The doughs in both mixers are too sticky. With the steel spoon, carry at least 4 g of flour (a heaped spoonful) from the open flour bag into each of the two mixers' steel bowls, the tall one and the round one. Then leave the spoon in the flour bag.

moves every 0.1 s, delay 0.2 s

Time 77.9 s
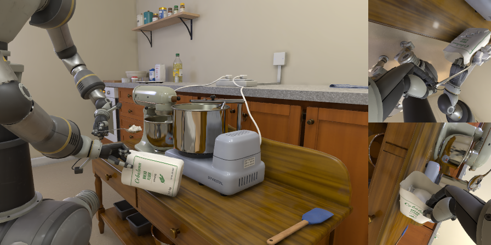C510 R454574449585542468536499593000t513533604i519544605m505545605r491536546l482535543e408511375 L419548484513493401491401506000t514466604i521457606m506456605r491464547l482464543e364466543

L522466498500489499500t503478490i496516493
L525470497500487500500
L530475496499485500500
Rt504515494i499492497 L535479496499484500500
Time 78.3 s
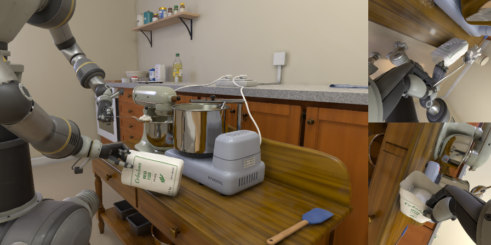C510 R454574449585542468536499593000t513533604i519544605m505545605r491536546l482535543e408511375 L429534483530493405490401505000t515465604i520455606m506457604r491464547l482464543e362457546

L538482497500483500500t502479490i495518491
L539486499500485501500
L538490502499489501500
L536496507499494501500
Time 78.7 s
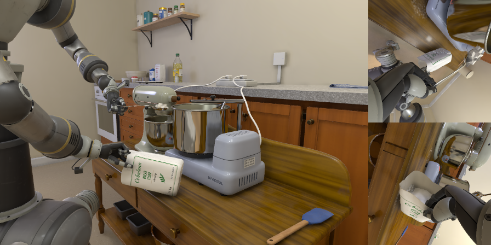C510 R454574449585542468536499593000t512533604i520544605m505545605r491536546l482535543e408511375 L446526482551492415490401503000t514465604i520455606m506456604r491464547l482464543e367455548

L533500512500497501500
L529500513499499502500
L525498511498500504500t502479490i496517492
L517493508497500508500
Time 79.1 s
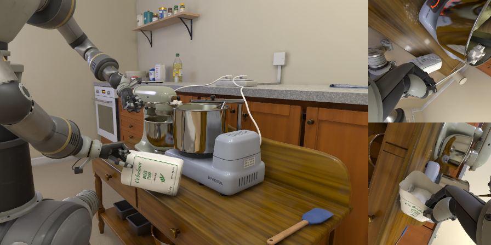C510 R454574449585542468536499593000t512533604i520544605m505545605r491536546l482535543e408511374 L461524486557492418492400504000t514465604i520455606m506456604r491464547l482464543e378456550

L510488505495500512500
L506485502493500515500
L505484501493500516500e512481504
L505483502493500517500e508488502
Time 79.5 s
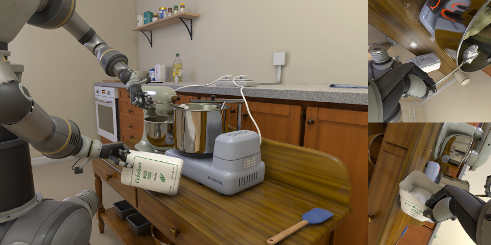C510 R454574449585542468536499593000t512533604i520544605m505545605r491536546l482535543e408511374 L466520489558496418508401511000t514465604i519455606m506457604r491464547l482464543e387448552

L506483503493500517500e505493501
L508484503492500517500t501479490i497516492e506497500
L510484504492500516500e508498500
L511485505492500516500e512498499
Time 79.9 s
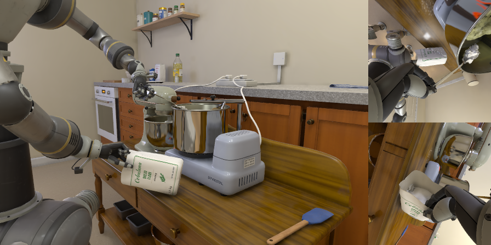C510 R454574449585542468536499593000t512533604i520544605m505545605r491536546l482535543e408511374 L469513490558502419533408521000t514465604i520455606m506457604r491464547l482464543e390445552

L512486505492500517500i493516492e516496499
L513486505493500517500m499507497e520493498
L514487506493500516500
L515487507492500516500
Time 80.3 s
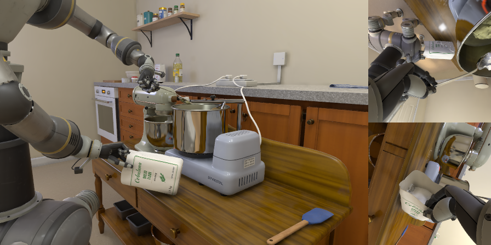C510 R454574449585542468536499593000t512533604i520544605m505545605r491536546l482535543e408511374 L474507492557508418555422531000t513465604i522457605m506454605r491464547l482464543e397443552

L515489507492500517500
L517490507493500517500
L518491508493500516500
L518493508493500516500
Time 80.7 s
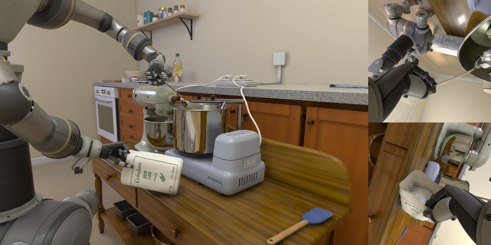C510 R454574449585542468536499593000t512533604i520544605m505545605r491536546l482535543e408511374 L480502495554512417572443539000t513465604i521457605m506455605r491464547l482464543e411434549

L518494508492500516500e540490482
Rt506516493m499492496 L518496507493500515500e539493480
L517497507494500513500e532500482
L511499505496500509500e521503487
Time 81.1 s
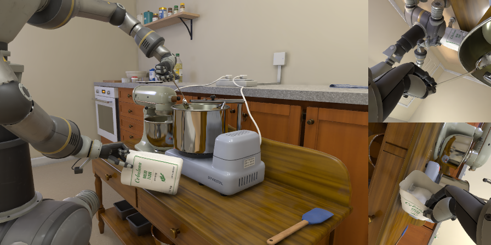C510 R454574449585542468536499593000t512533604i520544605m505545605r491536546l482535543e408511374 L488500498551516415583466544000t512465604i521457605m506454605r491464547l482464543e428430542

L506501502498500505500t504479490i495514493m499508496e513501491
Le509498494
L500502500
hold
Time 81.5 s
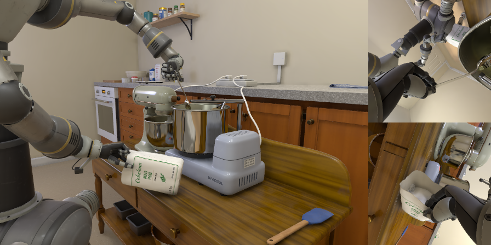C510 R454574448585542468536499593000t513533604i520544605m504545605r491536546l482535543e408511374 L491500500549517415586476545000t512465604i520457605m506455605r491464547l482464543e435430537

hold
hold
hold
hold
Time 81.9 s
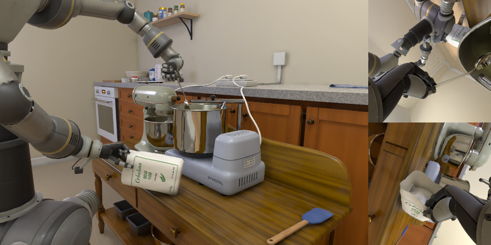C510 R454574448585542468536499593000t513533604i520544605m504545605r491536546l482535543e408511374 L491500500549517415586476545000t512465604i520457605m505455605r491464547l482464543e435430537

hold
hold
hold
Rt504516493i498491496m501492497
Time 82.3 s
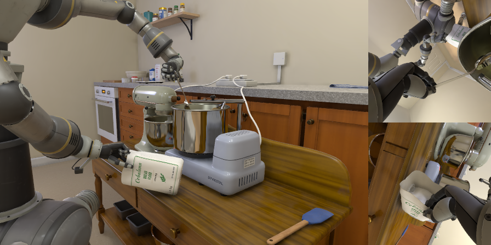C510 R454574448585542468536499593000t513533604i520544605m504545605r491536546l482535543e408511374 L491500500549517415586476545000t512465604i520457605m505455605r491464547l482464543e435430537

hold
hold
L496499499501500497500
L490498496502500494500
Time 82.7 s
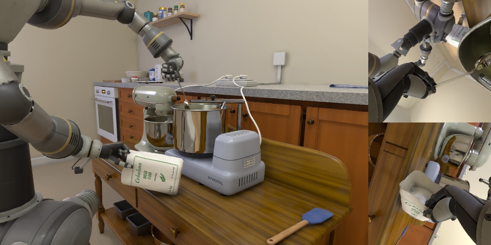C510 R454574449585542468536499593000t512533604i520543605m505544605r491536546l482535543e408511374 L491500500549517415586476545000t512465604i520457605m505455605r491464547l482464543e435430537

L483496493504500490500
L477496490506500486500
L475496489506501484500
L476497488506501484500i496514494m499509495
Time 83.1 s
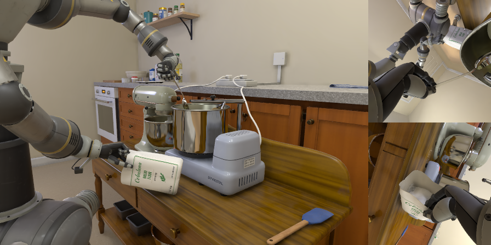C510 R454574449585542468536499593000t512533604i520543605m506544605r491536546l482535543e408511374 L484498497552515416581461543000t512465604i520457605m505455605r491464547l482464543e424427543

Re500500500 L480499485505501486500e476493508
Re500500500 L484499490504501488500e502469495
L487499496505500489500e502469494
L481502494506500488500t504479490i494514492e490481499
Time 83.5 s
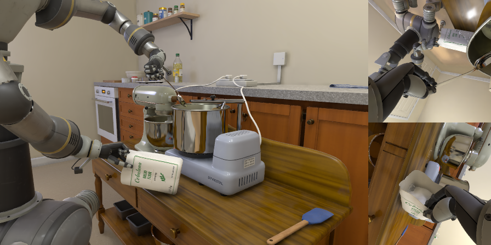C510 R454574449585542468536499593000t512533604i520543605m506544605r491536546l482535543e408511374 L475497492553510416571441538000t513465604i522457606m505455605r491464547l482464543e414423547

L473505490506500486500e484486502
L467510485507500484500e483488502
L460514482507500483500e482493503
L456519482507501484500i496515493m500507496
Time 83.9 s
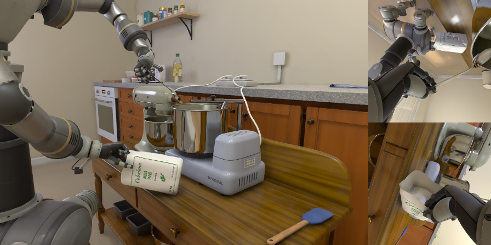C510 R454574449585542468536499593000t512533604i520543605m506544605r491536546l482535543e408511374 L465500488555506417557424532000t513465604i520456605m505456604r491464547l482464543e408416548

Rt506516493m499492496 L457522484506502486500
L458525487504505489500
L459528490503508491500t503479490m499505497
L459530493502511492500
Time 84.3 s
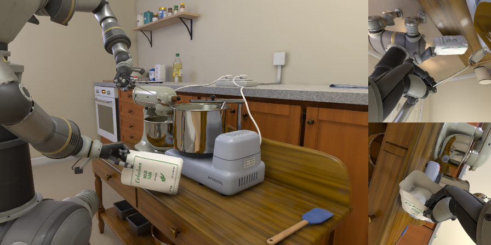C510 R454574448585542468536499593000t513533604i520543605m506544605r491536546l482535543e408511374 L446508481553501415541412524000t514465604i521456606m506456604r491464547l482464543e401419550

L460531494501512493500
L462532495501511494500
L464534495501510494500
L466537495501510494500
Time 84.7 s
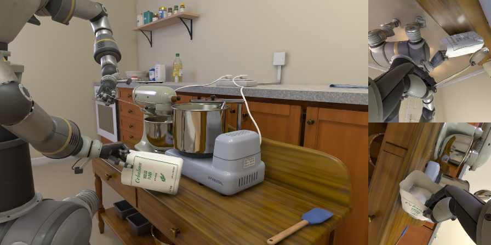C510 R454574449585542468536499593000t513533604i520543605m505544605r491536546l482535543e408511374 L428522478539498408534407517000t514465604i521456606m506456604r491464547l482464543e400430552

L469540496501509495500
L472542496501508495500
L473543496502508495500
L473543496502509495500
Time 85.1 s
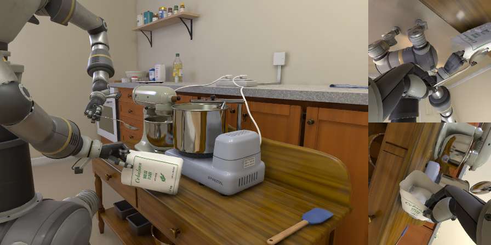C510 R454574449585542468536499593000t513533604i520543605m505544605r491536546l482535543e408511374 L414539476526496404528405512000t514465604i521456606m506456604r491464547l482464543e398447551

L474543496501509496500
L474543496501508496500
L475542496501508495500
L479540493501507495500
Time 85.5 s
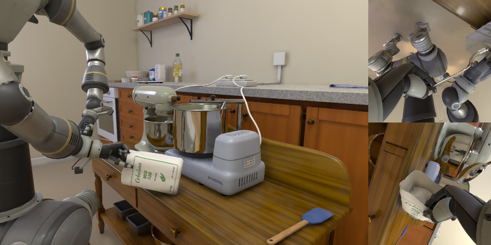C510 R454574449585542468536499593000t513533604i520543605m505544605r491536546l482535543e408511374 L402557474513496401523403507000t514465604i521456606m506456604r491464547l482464543e394464547

L484537487501506497500
L491529484
L498519485501501499500
L500509490
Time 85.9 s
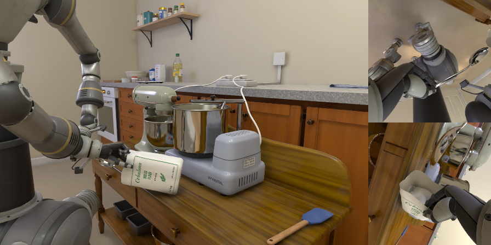C510 R454574449585542468536499593000t513533604i520543605m505544605r491536546l482535543e408511374 L395573469504496400518402505000t514465604i521456606m506456604r491464547l482464543e391478541

L500503495
L500501499500500500500
hold
hold
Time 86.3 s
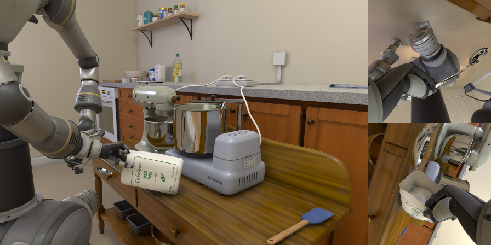C510 R454574449585542468536499593000t513533604i520543605m505544605r491536546l482535543e408511374 L395576466504496400518402504000t514465604i521456606m506456604r491464547l482464543e391481539

L503500499501499499500
L507502498501497497500
L513505497502496495500e489505497
L521507495503494495500e486507495
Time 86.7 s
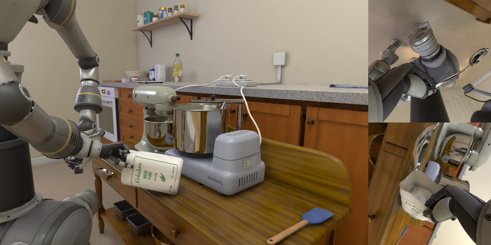C510 R454574449585542468536499593000t513533604i520543605m505544605r491536546l482535543e408511374 L396576466506497400516401504000t514465604i521456606m506456604r491464547l482464543e390481539

L527507495503495497500e496508495
L531507495502497500500
L534506496501499502500
L533505496500500503500
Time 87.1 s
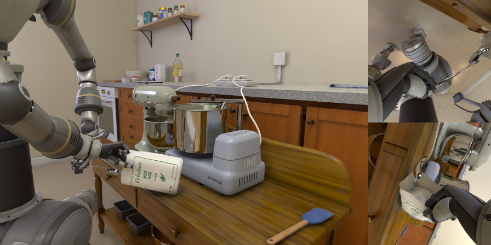C510 R454574449585542468536499593000t513533604i520543605m505544605r491536546l482535543e408512374 L407579464512500401512401501000t514465604i521456606m506456604r491464547l482464543e389484537

L530505496500500503500
L527504497501500503500
L523504498501500502500t502479490m499505498
L518503498
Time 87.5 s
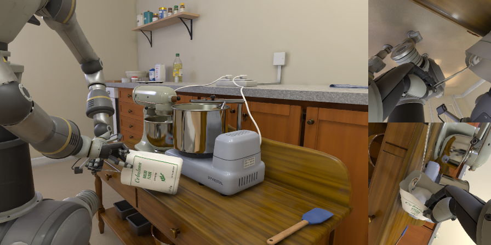C510 R454574449585542468536499593000t513533604i520543605m505544605r491536546l482535543e408512374 L420581462512502401516401500000t514465604i521456606m506456604r491464547l482464543e398487534

L515503498500500501500
L515502498
L516503498
L515503498500500501500
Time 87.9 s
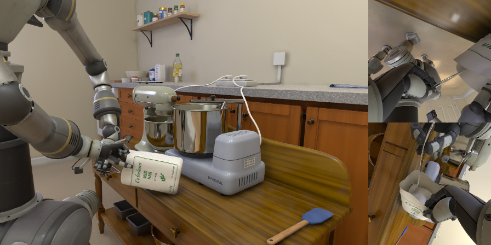C510 R454574449585542468536499593000t513533604i520543605m505544605r491536546l482535543e408512374 L428583461513502401518402500000t514465604i521456606m506455605r491464547l482464543e402488532

L515503498
L515502498
L516502499
L516503498
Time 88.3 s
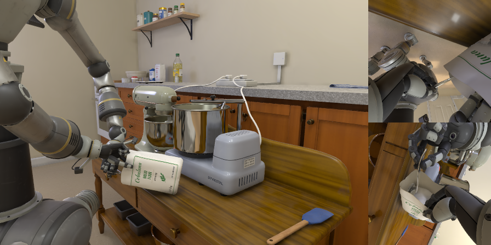C510 R454574449585542468536499593000t513533604i520543605m505544605r491536546l482535543e408512374 L434584461513502401519402500000t513465604i521456605m506455605r491464547l482464543e406490529

L513503498500500501500
L509502499e509500495
Lm499507497
L497501500500500499500
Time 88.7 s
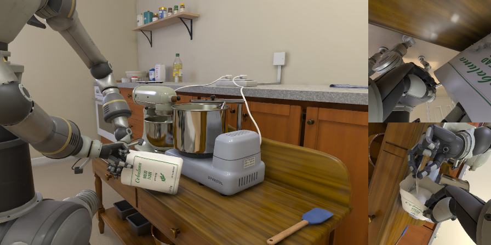C510 R454574449585542468536499593000t513533604i520543605m505544605r491536546l482535543e408511374 L440585460512502401520402500000t513465604i521457605m506455605r491464547l482464543e410491527

L491501501500500498500
L490500501
L489500502500500498500
L489500501500500498500
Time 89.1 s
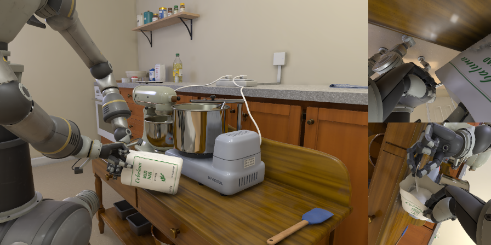C510 R454574449585542468536499593000t513533604i520543605m505544605r491536546l482535543e408511374 L437585460512502401518402500000t513465604i521457605m505455605r491464547l482464543e408491527

L489499502500500497500
L489499502500500497500
L488500501499500496500
L488501500499500495500
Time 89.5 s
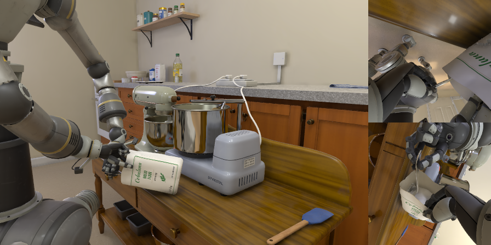C510 R454574449585542468536499593000t513533604i520543605m505544605r491536546l482535543e408511374 L432585461512501401514401500000t513465604i521457605m505455605r491464547l482464543e404491529

L488500501499500495500
L488499501499500495500
L486499502500499495500
L484499502500500495500
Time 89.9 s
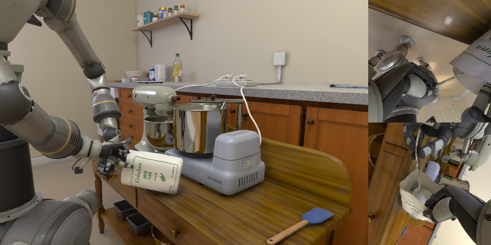C510 R454574449585542468536499593000t513533604i520543605m505544605r491536546l482535543e408511374 L427585462512499401507400502000t513465604i521457605m505455605r491464547l482464543e398491530

L483498502499500495500t504480491i495515493m499508496
L482497502499500496500
L479498502499500496500
L478499503500500496500
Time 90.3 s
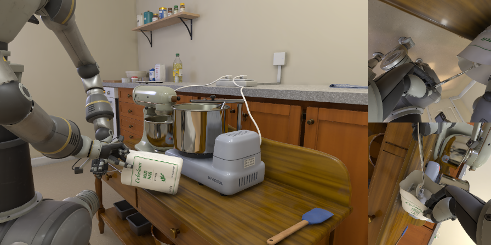C510 R454574449585542468536499593000t513533604i520543605m505544605r491536546l482535543e408511374 L420584462513498401500400503000t513465604i520456606m504456605r491464547l482464543e391491531

L475500503500500497500e475499500
L475500503500500497500e472500499
L474500502499500497500t502479490m501505497e472500497
L476500502499500497500e472500496
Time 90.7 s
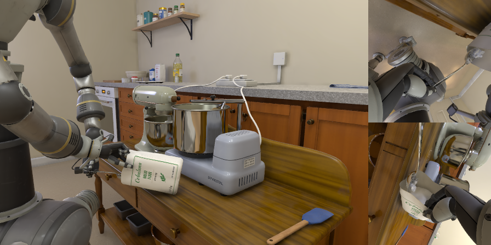C510 R454574449585542468536499593000t513533604i520543605m505544605r491536546l482535543e408511374 L409584464512497401495400503000t514465604i520455606m504457604r491464547l482464543e381490532

L480500502500500497500
L485500502500500498500m499504498
L493500501
hold
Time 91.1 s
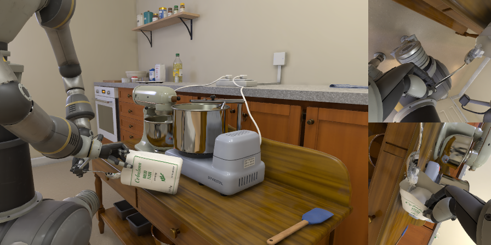C510 R454574449585542468536499593000t513533604i520543605m505544605r491536546l482535543e408511374 L401584465512496401491400503000t514465604i520455606m506457604r491464547l482464543e372490531

L500500500
hold
hold
hold
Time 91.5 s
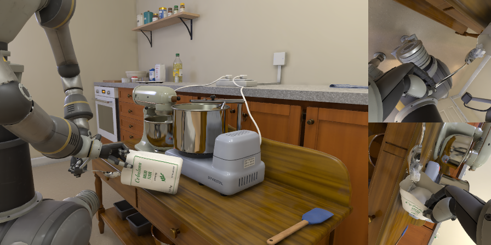C510 R454574449585542468536499593000t513533604i520543605m505544605r491536546l482535543e408511374 L400584465512496401491400503000t514465604i520455606m505456605r491464547l482464543e371490530

hold
Lt501480491
hold
L501500500
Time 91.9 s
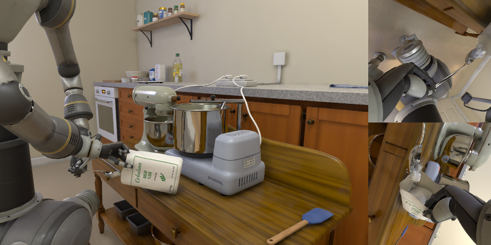C510 R454574449585542468536499593000t513533604i520543605m505544605r491536546l482535543e408511374 L400584465512496401491400503000t514465604i520455606m505456605r491464547l482464543e371490530

L506500499500499499500e497501498
L512500498e498503497
L519500497501498500500e503503498
L527499497502498500500e509503499
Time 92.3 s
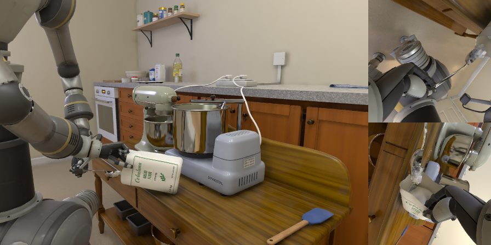C510 R454574449585542468536499593000t513533604i520543605m505544605r491536546l482535543e408511374 L402584464513496401491401503000t513465604i520455606m505456605r491464547l482464543e371491530

L530499496501498499500e513504499
L529500497501498499500
L527501497501498500500
L525500497501499501500
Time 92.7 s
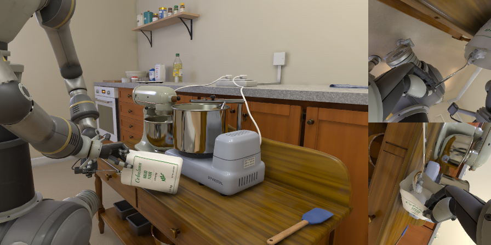C510 R454574449585542468536499593000t513533604i520543605m505544605r491536546l482535543e408511374 L414584463516497401490401501000t513465604i520455606m505456605r491464547l482464543e376492529

L522500497
L521501498500500501500
L520501498500500502500
L520501498
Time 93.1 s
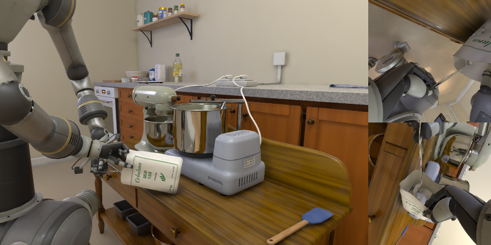C510 R454574449585542468536499593000t513533604i520543605m505544605r491536546l482535543e408511374 L424584462517498401491400500000t513465604i520455606m505456605r491464547l482464543e383494529

L520501498501500502500
L520501497
L520501498500500501500
L519501497500500502500
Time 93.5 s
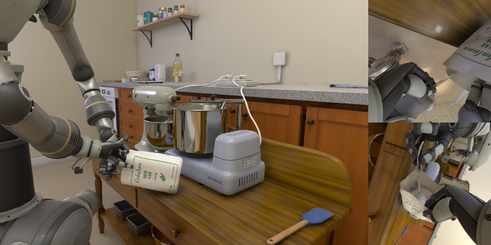C510 R454574449585542468536499593000t513533604i520543605m505544605r491536546l482535543e408511374 L433584461517500401494400499000t513465604i520455606m505456605r491464547l482464543e389495528

L519500498
L517500499
L510501499500500501500
hold
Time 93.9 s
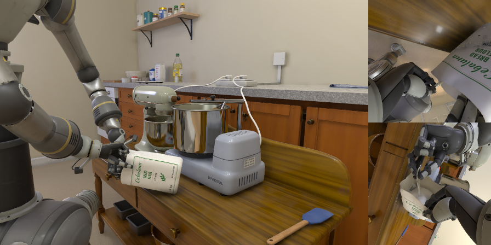C510 R454574449585542468536499593000t513533604i520543605m505544605r491536546l482535543e408511374 L441585460517500401496400499000t513465604i520456606m505456605r491464547l482464543e395496526

L496500500500500499500
L492499501
L489500501500499498500
L489500501500499497500t501480491
